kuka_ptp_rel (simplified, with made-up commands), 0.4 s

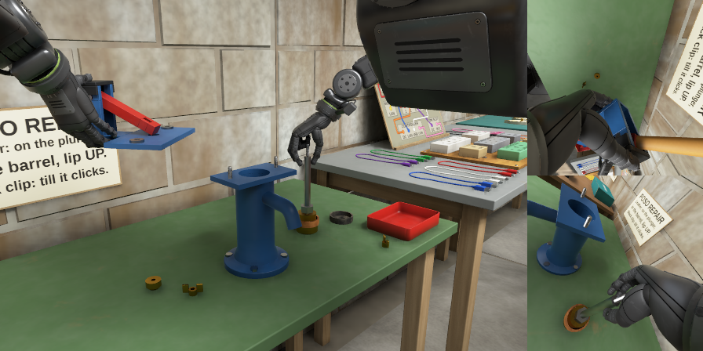R joints 89 42 -119 91 99 -24 -15, 548 -139 183, 0 -1 -100, 55 83 -1, 20, tips 12 23 104, 21 55 105, 5 54 104, -8 34 50, -18 33 46. L joints 100 88 -112 109 117 -36 144, 518 335 346, 75 -66 -7, 11 1 99, 81, tips 13 10 103, 19 -95 102, 4 -94 105, -9 -96 100, -24 -82 89. Torso joints 805. Base. Camera -193 462 414, 81 -52 -27, -55 -84 -2

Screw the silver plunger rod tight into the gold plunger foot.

R: PTP_REL {A1 -8.82, A2 -10.65, A3 15.48, A4 -24.88, A5 18.93, A6 -37.35, A7 -59.55}
R: GRIP(20.6)
R: SET_index({index_x -1.0, index_y 1.1, index_z 0.0})
R: SET_ring({ring_x -0.2, ring_y -0.1, ring_z 2.9})
R: SET_little({little_x 0.2, little_y -0.5, little_z 1.2})
L: PTP_REL {A1 -0.02, A2 -0.02, A3 0.00, A4 -0.26, A5 0.38, A6 -0.10, A7 -0.40}
L: GRIP(77.1)
